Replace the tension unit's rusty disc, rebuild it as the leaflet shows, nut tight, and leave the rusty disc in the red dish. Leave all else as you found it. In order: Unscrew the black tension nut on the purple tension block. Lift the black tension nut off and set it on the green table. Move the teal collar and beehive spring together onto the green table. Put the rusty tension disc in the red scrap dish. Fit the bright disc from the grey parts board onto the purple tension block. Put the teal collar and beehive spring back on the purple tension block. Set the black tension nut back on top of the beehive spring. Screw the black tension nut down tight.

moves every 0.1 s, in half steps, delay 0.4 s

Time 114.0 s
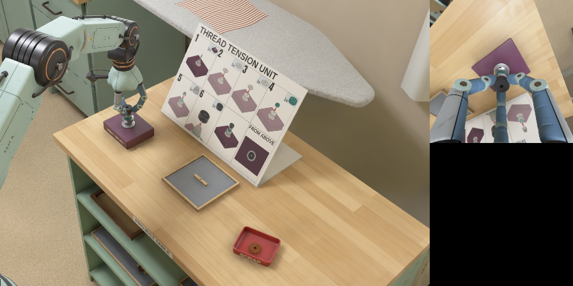C542 R453761569500600500548501588021t500481646i517509646m484509646e421668494

R499500502500604500500
R499500502500606500500
R501500502502606499500
R501500502502598499500
R501500502500560500500i485496494m509490495
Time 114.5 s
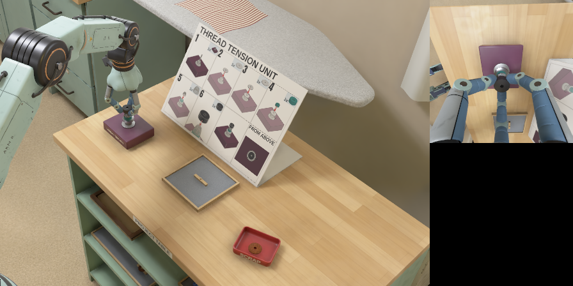C542 R453761569500600500600500510021t500482646i517509646m484510646e421668494

Rt500506498i489502497m504489497
R500500500t500507497i487503496m504487496
Rt500508496i485503495m506485495
R500500500500506500500t500509496i484502494m508484494
R500500500502530499500i484503494
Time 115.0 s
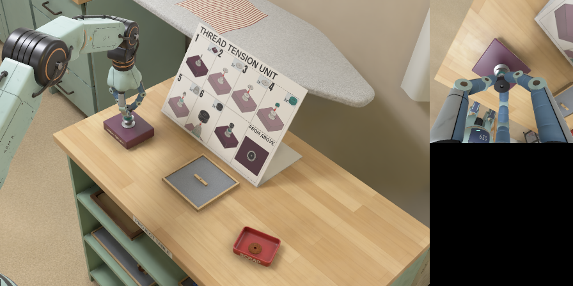C542 R453762569500600500578500438021t500482646i518504645m487514646e421668494

R500500500502548499500i483504494m507483493
R499500498500536500500
hold
Rt501509496i483505494m507482493
hold
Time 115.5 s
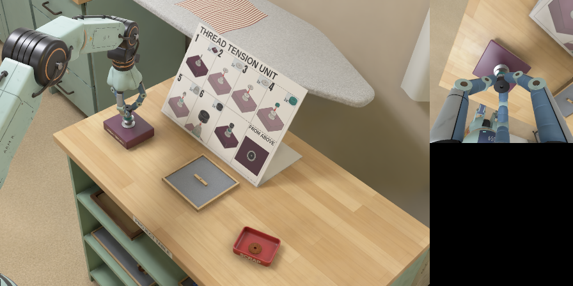C542 R453762569500600500569500428020t500483646i517505645m486513646e421668494

Rt501507497i489500496m508490495
Rt500502499i496501499m502496499
Rt500499500i501501500m499501500
Rt500497500i502502500m497501500
R500498500500498500500t500499500i500501500m499500500
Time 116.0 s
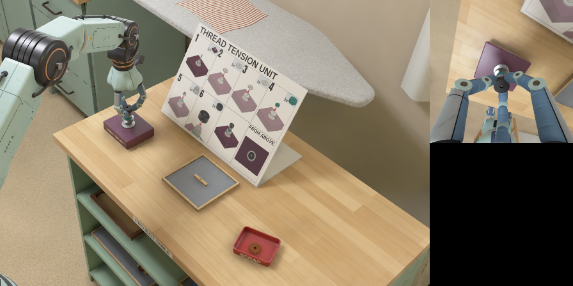C542 R453762569500600500561500420020t500482646i517505645m485512646e421668494

R500488500t500498500i501502500m498501500
R500472500t500491500i507507500m492503500
R498452499t500478501i520516500m480508500
R492438494t500470500i526520500m472512500
R478432479t500476500i520515500
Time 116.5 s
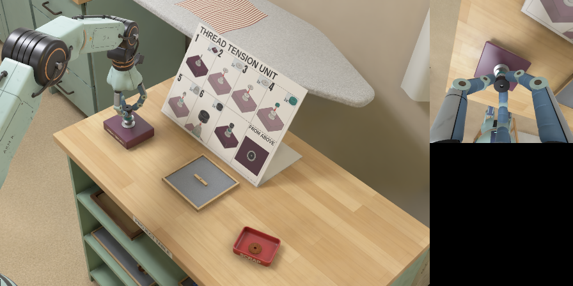C542 R453761569500600500561500421025t500480646i520505646m484514646e421668494

R463434465t500486500i511509500
R453442457
R453450457
R464466468
R478478479
